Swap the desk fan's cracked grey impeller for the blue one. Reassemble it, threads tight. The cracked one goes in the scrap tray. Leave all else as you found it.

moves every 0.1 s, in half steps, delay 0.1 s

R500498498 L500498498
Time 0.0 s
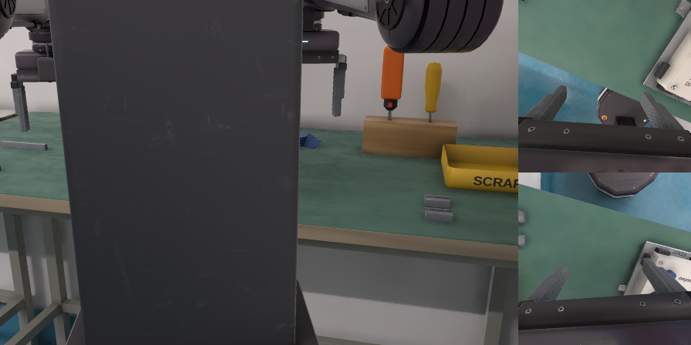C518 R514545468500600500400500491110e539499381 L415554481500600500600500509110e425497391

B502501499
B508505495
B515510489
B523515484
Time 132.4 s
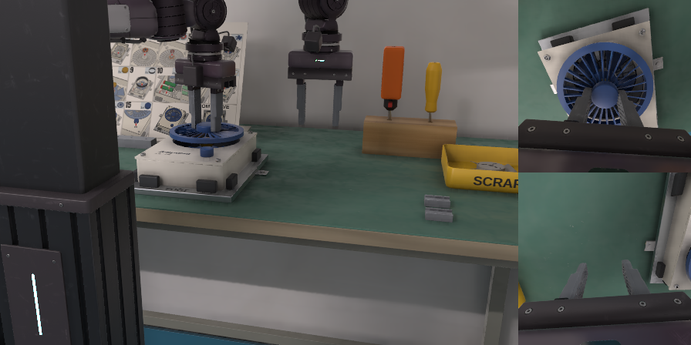C518 R526556500500600500402500517050e573454453 L473562513499600500583500445037e394510469

L498508498
L498508498
hold
hold
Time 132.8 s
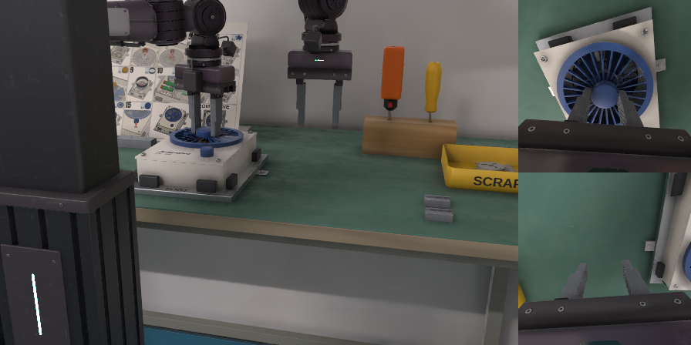C518 R525556500500600500402500517050e573454453 L473564513500600500583500445037e394509469

L498510498
L498514498
L498520498
L498524498
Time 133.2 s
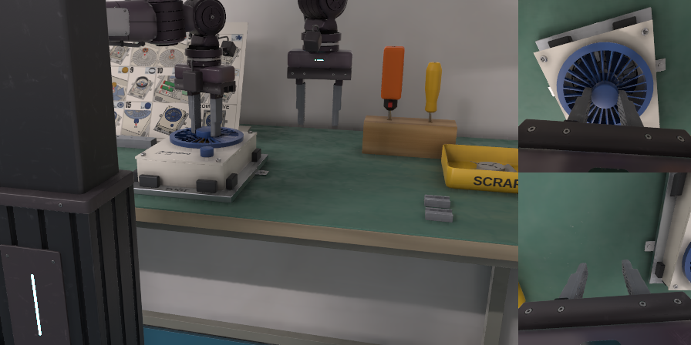C518 R525556500500600500402500517050e573454453 L473564513500600500583500445037e394509469

L498524500
hold
L498516500
L498510500
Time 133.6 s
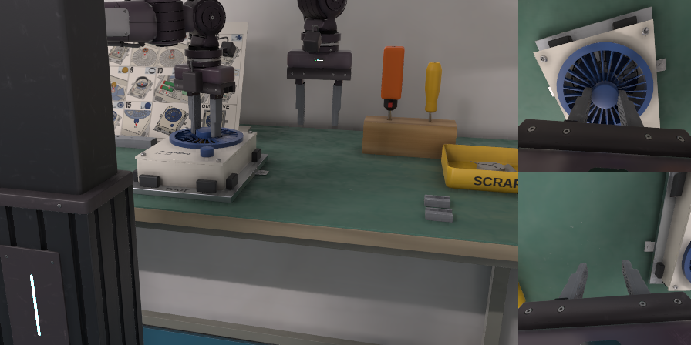C518 R525556499500600500402500517050e573454453 L473564513500600500583500445037e394509469

L498502498
L498496498
hold
hold
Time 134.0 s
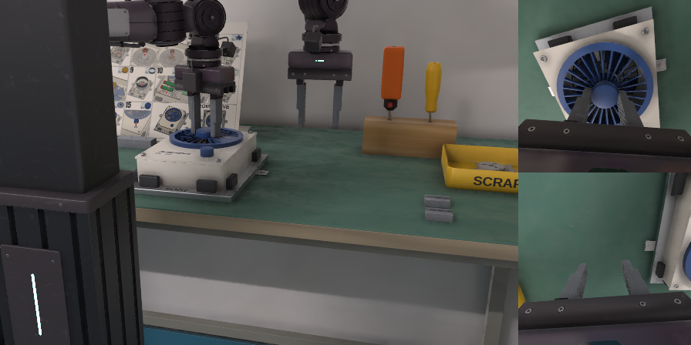C518 R526556500500600500402500517050e573454453 L473564513500600500583500445037e394510469

hold
L500500500500502500529
hold
hold
hold
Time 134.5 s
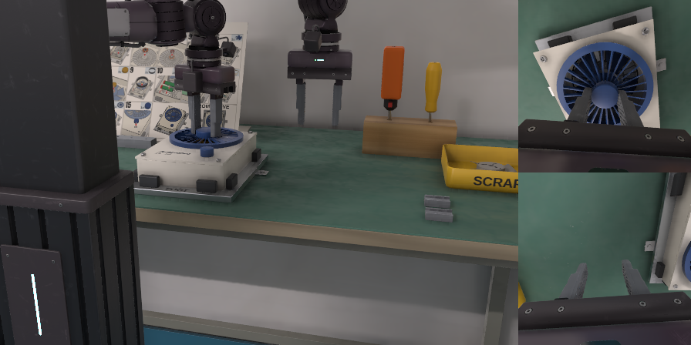C518 R525556500500600500402500517050e573454453 L473564513500600500583500445037e394510469

hold
L498500498
hold
hold
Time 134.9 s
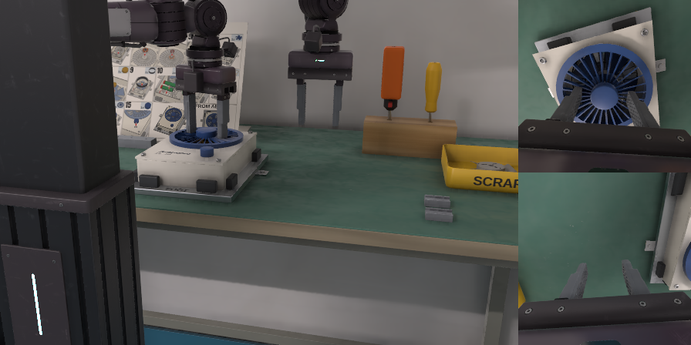C518 R526556500500600500402500517050e573454453 L473564513500600500583500444066e394510469

L496494498502498500500
L498472498502484500500
L496450498500470500500
L488442495500466500500
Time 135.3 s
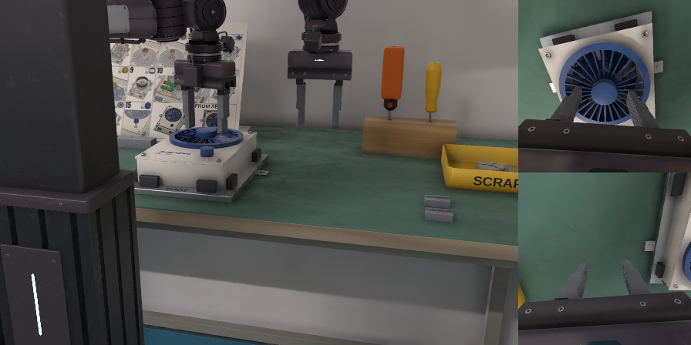C518 R525556500500600500402500517050e573454453 L473562513500600501586500448066e393510469

L477446488500464500500
L460454479500464500500
L446462470500464500500
L441468468500468500500
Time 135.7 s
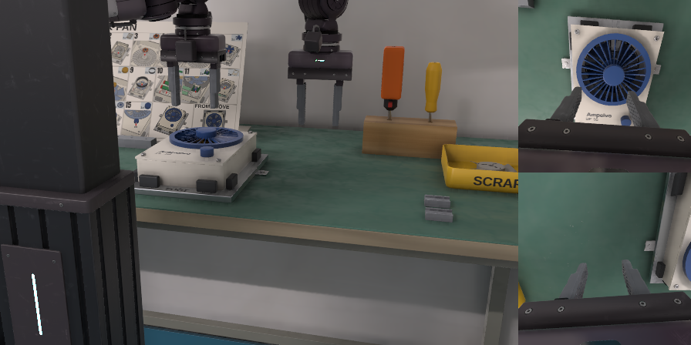C518 R526556500500600500402500517050e573454453 L467549510500600500597500477066e388509470

L450474474498472500500
L471486484498484502500
L490496495500496502500
hold
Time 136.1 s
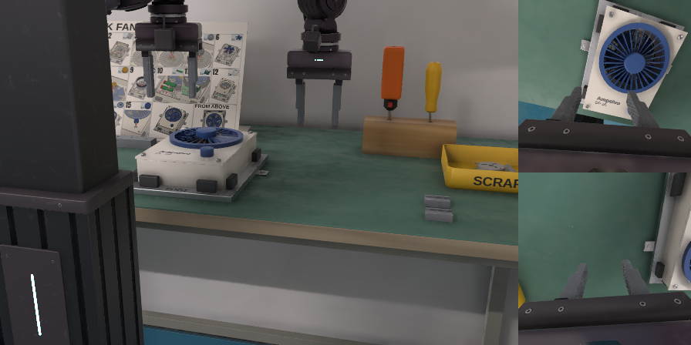C518 R525556500500600500402500517050e573454453 L458544505499600500600501493066e379508468

hold
hold
hold
L496500498
L494500498
